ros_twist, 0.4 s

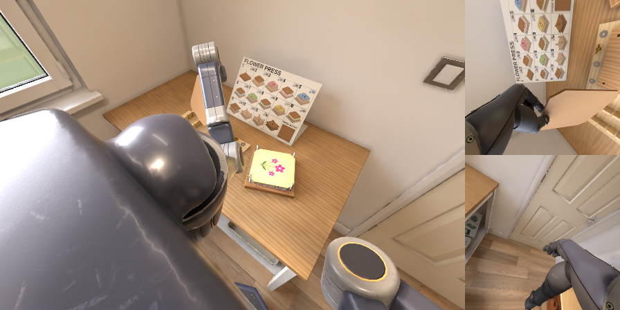R 421 -257 1054, 0 0 -100, 100 0 0, 96, tips 15 -12 123, 21 106 124, 4 106 125, -13 107 122, -28 104 102. L 380 738 1084, -21 73 -65, -96 -4 26, 0, tips 15 -39 124, 17 -52 126, 6 -44 64, -10 -41 57, -21 -40 52. Base. Head 58 50. Camera 75 67 1506, 34 54 -77, 85 -53 0

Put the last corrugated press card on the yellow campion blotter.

right_twist: {linear: {x: 0.000, y: 0.000, z: 0.000}, angular: {x: 0.00, y: 0.00, z: 0.00}}
right_gripper: {position: 0.096}
right_thumb: {thumb_x: 0.000, thumb_y: 0.000, thumb_z: 0.000}
right_index: {index_x: 0.000, index_y: 0.000, index_z: 0.000}
right_middle: {middle_x: 0.000, middle_y: 0.000, middle_z: 0.000}
right_ring: {ring_x: 0.000, ring_y: 0.000, ring_z: 0.000}
right_little: {little_x: 0.000, little_y: 0.000, little_z: 0.000}
left_twist: {linear: {x: 0.104, y: -0.258, z: 0.006}, angular: {x: 0.11, y: 0.40, z: -0.42}}
left_gripper: {position: 0.000}
left_thumb: {thumb_x: 0.000, thumb_y: 0.000, thumb_z: 0.000}
left_index: {index_x: 0.000, index_y: 0.000, index_z: 0.000}
left_middle: {middle_x: 0.000, middle_y: -0.003, middle_z: -0.004}
left_ring: {ring_x: -0.001, ring_y: -0.003, ring_z: -0.003}
left_little: {little_x: -0.001, little_y: -0.002, little_z: -0.002}
cmd_vel: {linear: {x: 0.000, y: 0.000}, angular: {z: 0.000}}
head: {pan: 0.00, tilt: 0.00}
